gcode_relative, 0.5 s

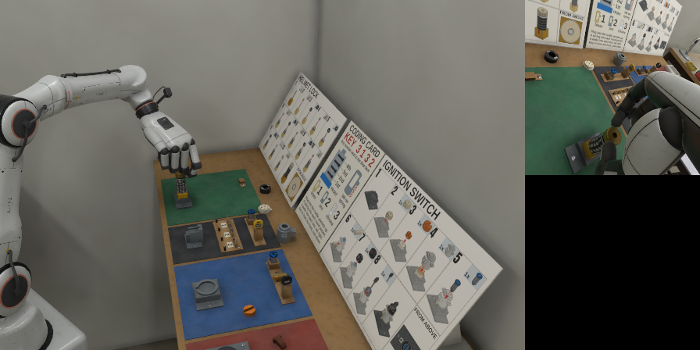R 610 10 87, -1 -4 -100, 3 -100 4, 15, tips 25 41 154, 25 91 157, 9 64 89, -15 61 79, -31 59 72. Base. Camera -207 -997 800, 66 57 -49, 64 -76 -1

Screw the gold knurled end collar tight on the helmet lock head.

G91 G1 X1.9 Y-0.2 Z-0.6 A0.0 B0.1 C47.9 S16.6
M100 (thumb) -1.0 -0.6 0.0
M100 (index) 0.1 1.1 -0.9
M100 (middle) 0.0 -0.1 3.2
M100 (ring) 0.6 0.3 2.0
M100 (little) -1.6 -0.1 0.4
